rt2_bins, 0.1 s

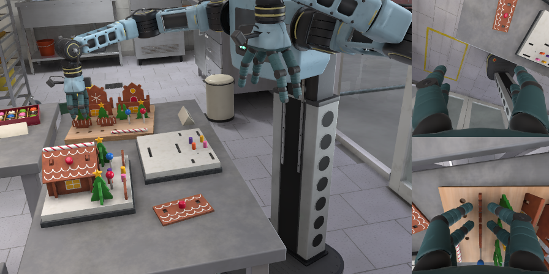R 557 -409 75, 0 0 -100, -47 -88 0, 24, tips 19 -20 131, 19 20 131, -19 20 131, -19 -19 131. L 358 327 301, 0 0 -100, 0 -100 0, 112, tips 19 66 131, 19 -66 131, -19 -66 131, -19 66 131. Base. Camera 916 945 563, -49 -77 -41, -83 56 -4

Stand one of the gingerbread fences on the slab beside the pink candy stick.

0 127 129 128 128 128 128 201 128 128 128 128 128 128 128 128 128 128 128 128 128 128 128 128 128 128 0 128 128 128 128 128 128 128 128 128 128 128 128 128 128 128
